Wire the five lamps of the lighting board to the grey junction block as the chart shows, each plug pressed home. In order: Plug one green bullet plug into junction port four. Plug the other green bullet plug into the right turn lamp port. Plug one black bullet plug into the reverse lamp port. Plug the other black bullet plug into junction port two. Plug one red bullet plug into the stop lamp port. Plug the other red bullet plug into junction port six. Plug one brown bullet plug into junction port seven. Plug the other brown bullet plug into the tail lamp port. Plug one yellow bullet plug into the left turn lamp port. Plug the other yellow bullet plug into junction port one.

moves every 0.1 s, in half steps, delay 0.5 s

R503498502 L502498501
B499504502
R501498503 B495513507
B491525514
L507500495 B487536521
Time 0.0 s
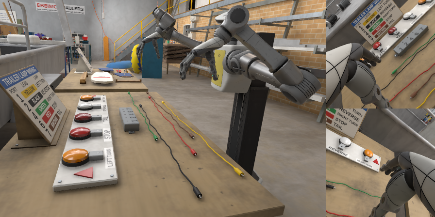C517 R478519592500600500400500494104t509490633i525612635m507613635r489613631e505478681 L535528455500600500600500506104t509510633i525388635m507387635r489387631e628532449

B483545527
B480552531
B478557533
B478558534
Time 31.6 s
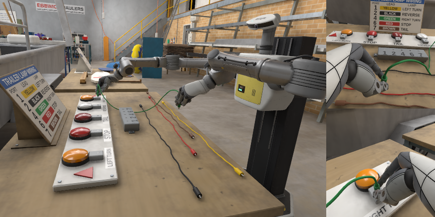C517 R405577575466579449417500556001t517539634i520562635m507549568r489547560e518530631 L522563486467580549583500556002t516463635i517438635m507451567r489453560e603518400

Rt504527489 Lt501490497
Rt504527489 Lt501490497
Rt504527489 Lt501491497
R502504499t504527489 Lt501491497
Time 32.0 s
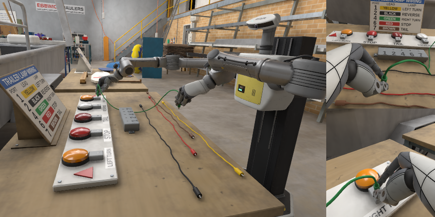C517 R405577575466579449417500556000t517539634i519562635m507549568r489547560e518530631 L522563486467580549583500556002t516463635i517438635m507451567r489453560e603518400

R502510499t504527489 Lt501491497
R502514499t504527489 Lt501491497
R502514499t504527489 Lt501491498
R502516499t504527489 L500500500t501491498
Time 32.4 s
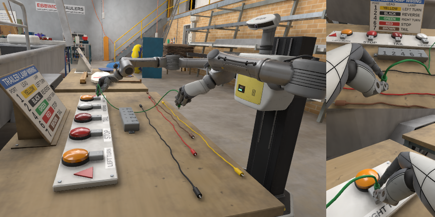C517 R405577575466579449417500556000t517539634i517562635m507549568r489547560e518530630 L522563486467580549583500556002t516463635i517438635m507451567r489453560e603518400

R502518499t504527489 Lt501490498
Rt504527489 Lt501490497
R502518501t504527489 Lt501490497
R502520501t504527489 Lt501491497
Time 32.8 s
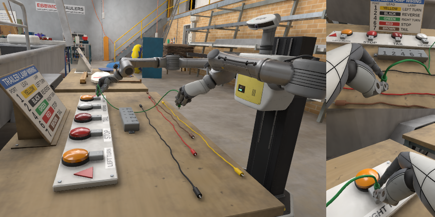C517 R405577575466579449417500556000t517539634i517562635m507549568r489547560e518530630 L522563486466580549583500556002t516463634i517438635m507451567r489453560e603518400

Rt504527489 Lt500491497
R502518499t504527489 Lt500491497
Rt504527489 Lt500491497
Rt504527489 Lt500491497
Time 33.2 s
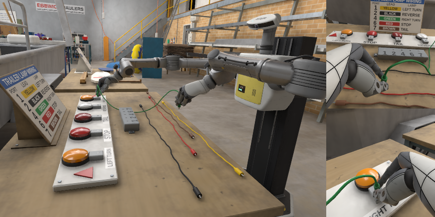C517 R405578574466579449417500556000t517539634i517562635m507549568r489547560e518530630 L522563486466580549583500556002t516463635i517438635m507451567r489453560e603518400

Rt504527489 Lt500491498
Rt504527489 Lt500491498
Rt504527489 Lt500490498
Rt504527489 Lt500490497
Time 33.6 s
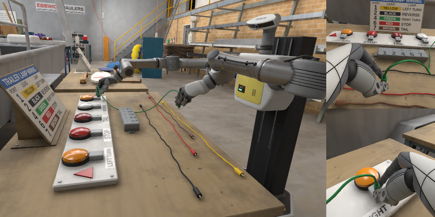C517 R405579574466579449417500556000t517539634i517562635m507549568r489547560e518531630 L522563486467580549583500556002t516463634i517438635m507451567r489453560e603518400

Rt504527489 Lt500490497
R502510499t502517494i503484494 L493498502t500491497
R502504499t500503499i500497499 L476498503t500491497
R502500499t500499500i500501500 L459498504500498500500t500491497
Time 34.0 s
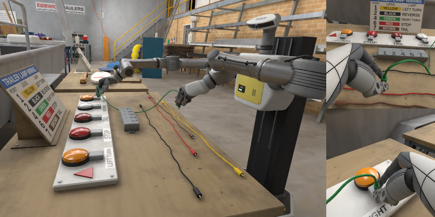C517 R405579574466579449417500556000t517539634i517562635m507549568r489547560e518531630 L522563486466580549583500556002t516463635i517438635m507451567r489453560e603518400

L444496506500496500500t500490497
R505494504t500499500 L437494508500490500500t500491497
R511480512i500500499 L437494508499478502500t501490497i502510497
R517460520t499496500i499503500 L441494509499468502500t500488497i502512496
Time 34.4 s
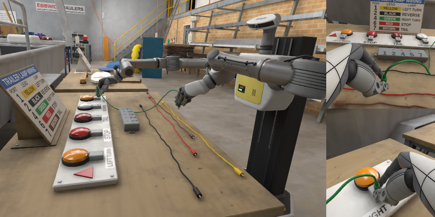C517 R405579574466579449417500556001t517539634i518563635m507549568r489547560e518531630 L520563486466580549583500556002t516463635i517438635m507451567r489453560e601518401

R520438525500498500500t499494500i499507500m500501503r500498504 L445496511499466502500t501486496i503514495
R525424522504496499500i499506501m500499507r500499505 L449498510499464502500t501484495i502516494
R534416510513494498500m500499505r500499506 L452500508500464500500t501482494i502517493
R549420498520492496500m500499507r500499506 L452498508500464500500t502480493i503519492
